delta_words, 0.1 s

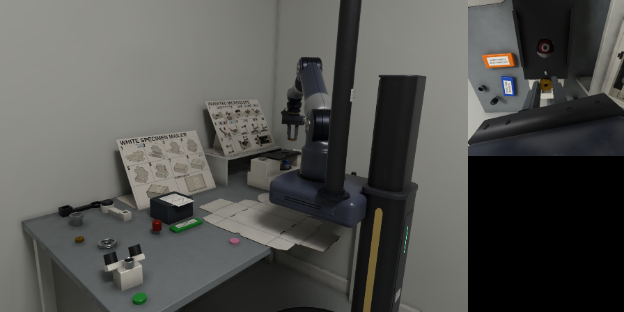R 315 285 1699, 0 100 0, -88 0 47, 24. Base. Camera 1265, 0 22 97, 100 -2 0

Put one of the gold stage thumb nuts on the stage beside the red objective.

R down 15 near 1 tipaway 0 close 6 B500500500
